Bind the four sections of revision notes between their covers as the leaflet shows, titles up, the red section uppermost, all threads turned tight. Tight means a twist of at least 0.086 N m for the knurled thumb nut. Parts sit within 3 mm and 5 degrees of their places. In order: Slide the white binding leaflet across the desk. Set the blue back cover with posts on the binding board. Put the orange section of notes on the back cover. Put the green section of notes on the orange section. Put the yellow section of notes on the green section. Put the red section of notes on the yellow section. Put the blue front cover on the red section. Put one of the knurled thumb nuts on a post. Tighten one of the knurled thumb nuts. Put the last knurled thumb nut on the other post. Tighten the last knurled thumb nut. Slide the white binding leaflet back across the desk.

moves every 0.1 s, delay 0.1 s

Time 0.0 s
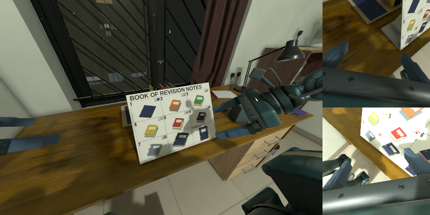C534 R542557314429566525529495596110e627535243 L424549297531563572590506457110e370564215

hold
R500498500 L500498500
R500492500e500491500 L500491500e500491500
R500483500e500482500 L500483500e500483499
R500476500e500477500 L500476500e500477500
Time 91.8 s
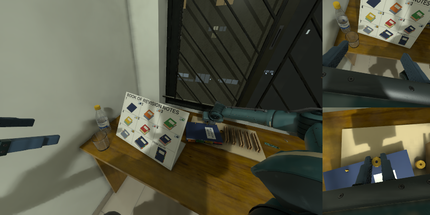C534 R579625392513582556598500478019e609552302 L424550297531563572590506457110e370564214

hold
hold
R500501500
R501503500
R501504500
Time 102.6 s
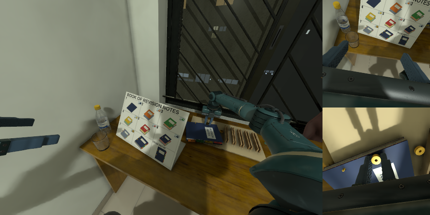C534 R579629391500600500598500479019e589560318 L424549297531563572590506457110e370564215

hold
hold
R500500500500509500500
R500500500500519500500
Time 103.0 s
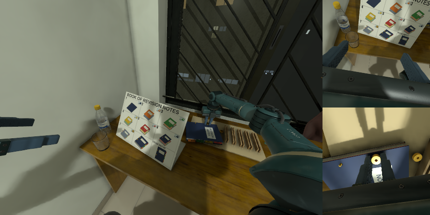C534 R579629391500600500599500485019e589560318 L424549297531563572590506457110e370564215

R500500500500534501500
R500500500500548501500e501498500
R500500500500554500500
R500500500500556500500
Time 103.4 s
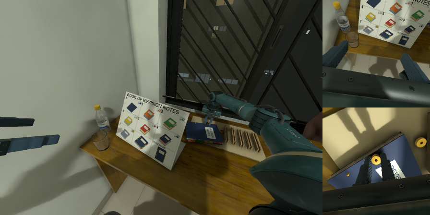C534 R579629391500600500576500435019e589560318 L424549297531563572590506457110e370564215

R500500500500556500500
R500500500500555500500
R500500500500555501500
R500500500500556501500e501498499
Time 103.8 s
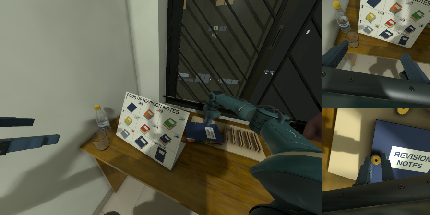C534 R579629391500600500504500400019e589561318 L424549297531563572590506457110e370564215

R500500500500556500500
R500500500500555500500
R500500500500556500500
R500500499500556501500
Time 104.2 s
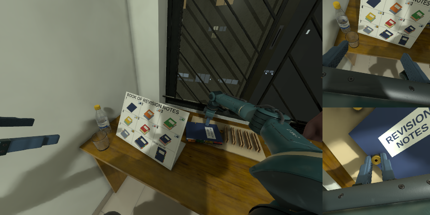C534 R579629391500600500430500428019e589561318 L424549297531563572590506457110e370564215

R500500499500556501500
R500500499500555501500e501499501
R500500500500555501500
R500500500500556501500
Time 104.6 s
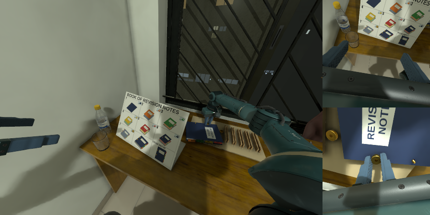C534 R579629391500600501400500502019e589561317 L424549297531563572590506457110e370564215

R500500500500555501500
R500500499500555501500
R500500500500556501500
R499500500500556501500e500498500
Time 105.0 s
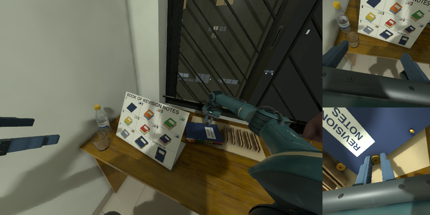C534 R579629391501600500433500574019e589562317 L424549297531563572590506457110e370564215

R499500500500556501500
R499500500500555501500
R499500500500555501500
R499500500500555501500
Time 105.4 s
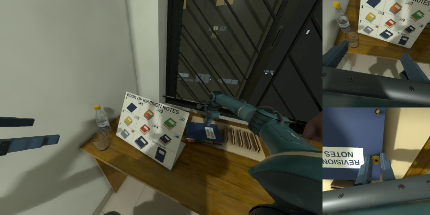C534 R579629391500600500509500600019e589562317 L424549297531563572590506457110e370564215

R499500500500556501500
R499500500500553500500
R499500500500542500500e501498500
R500500500500527500500
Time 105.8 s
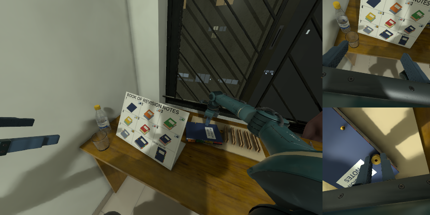C534 R579629391500600500576500565019e589563317 L424549297531563572590506457110e370564215

R500500500500513500500
hold
hold
R499500500500492500510
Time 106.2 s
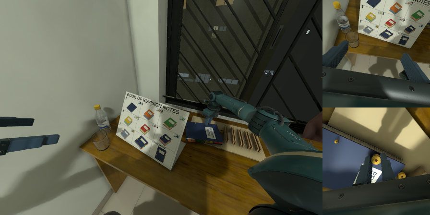C534 R579629391500600500586500550019e589562317 L424549297531563572590506457110e370564215

R500499500500481500500
R500499500500465500500
R501500500500453500500
R500500500500446500500
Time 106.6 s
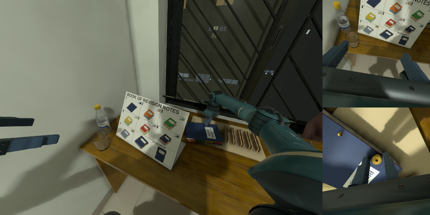C534 R579628391500600500562500578029e589562317 L424549297531563572590506457110e370564215

R500500500500444500500
R500500500501444500500
R500500500501445500500e502497500
R500500500500445499500
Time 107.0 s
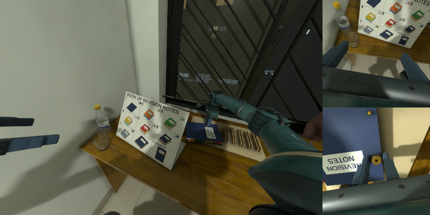C534 R579629391500600500486500599029e589562317 L424549297531563572590506457110e370564215

R500500501500444499500
R500501500500444500500
R501500500500444500500
R501500500500444499500e500496502
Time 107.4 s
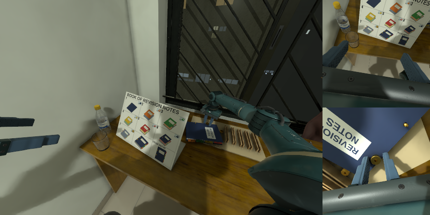C534 R579629391500600500418500558029e589562317 L424549297531563572590506457110e370564215

R500500500500444499500
R500500500500445500500
R500500500500444500500
R500500500500444500500
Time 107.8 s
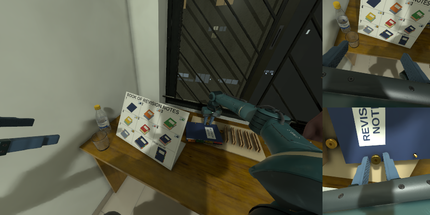C534 R579629391500600500402500479029e589561317 L424549297531563572590506457110e370564215

R500500500500445499500
R500500500500445499500
R500500500500444500500e500498500
R500500500500444500500
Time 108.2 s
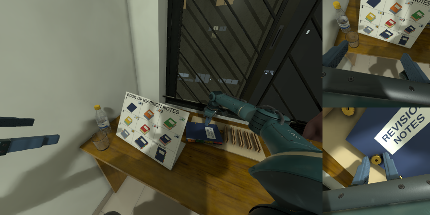C534 R579629391500600500448500415029e589561318 L424549297531563572590506457110e370564215

R500499500501445499500
R500500500500444499500
R501500500500444500500
R500500500500444500500e501496501
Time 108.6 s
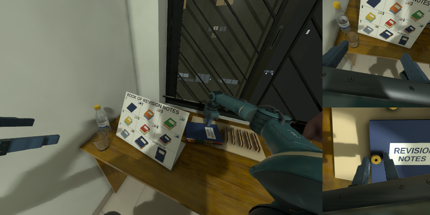C534 R579629391500600500517500401029e589561318 L424549297531563572590506457110e370564215

R500500500500445500500
R500500500500445500500
R499500500500447500471
R500500500501459500500
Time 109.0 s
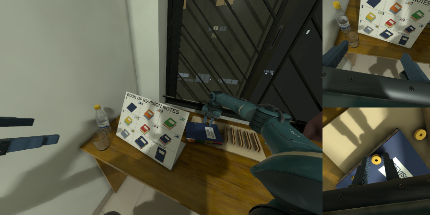C534 R579629391500600500588500453028e589560318 L424549297531563572590506457110e370564215

R500500500501473500500
R500500500500487500500
hold
hold
